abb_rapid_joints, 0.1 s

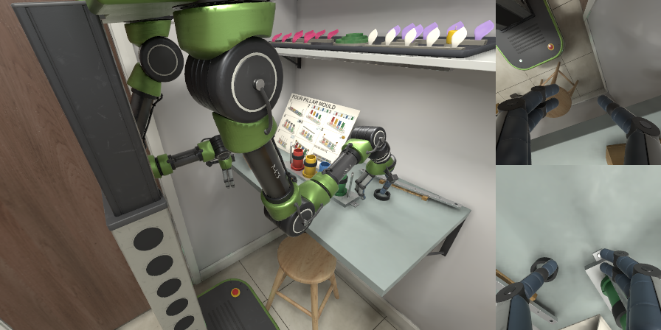R joints -4 14 99 -16 -78 -154, 601 -209 926, -1 3 -100, -92 40 2, 63, tips 0 -41 145, 12 40 147, -12 40 147. L joints -8 -39 133 -41 -77 -104, 272 270 860, 10 3 -99, 46 89 7, 56, tips 0 37 145, 12 -36 147, -12 -37 147. Torso joints 665. Base. Camera -102 -568 1484, 42 74 -52, 84 -53 -8
T_ROB_R: MoveAbsJ [-4.0,14.2,98.8,-16.0,-77.6,-153.6], vmax, fine, tool0;
T_ROB_R: g_MoveTo 63.3;
T_ROB_R: Set_thumb [0.0,-40.7,145.4];
T_ROB_R: Set_index [11.5,39.9,146.8];
T_ROB_R: Set_middle [-11.5,39.5,146.9];
T_ROB_L: MoveAbsJ [-8.3,-38.9,132.8,-41.1,-76.7,-103.9], vmax, fine, tool0;
T_ROB_L: g_MoveTo 56.4;
T_ROB_L: Set_thumb [0.0,37.2,145.0];
T_ROB_L: Set_index [11.5,-36.1,146.6];
T_ROB_L: Set_middle [-11.5,-36.6,146.6];
Set_torso [664.9];
Set_base [0.0,0.0,0.0];

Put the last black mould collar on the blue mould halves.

T_ROB_R: MoveAbsJ [-4.9,23.2,85.6,-18.2,-73.4,-150.7], vmax, fine, tool0;
T_ROB_R: g_MoveTo 63.7;
T_ROB_R: Set_thumb [0.0,-40.9,145.4];
T_ROB_R: Set_index [11.5,40.3,146.8];
T_ROB_R: Set_middle [-11.5,39.9,146.9];
T_ROB_L: MoveAbsJ [-8.3,-39.0,132.8,-41.1,-76.7,-103.9], vmax, fine, tool0;
T_ROB_L: g_MoveTo 56.6;
T_ROB_L: Set_thumb [0.0,37.4,145.1];
T_ROB_L: Set_index [11.5,-36.4,146.6];
T_ROB_L: Set_middle [-11.5,-36.1,146.6];
Set_base [-0.1,0.0,0.0];
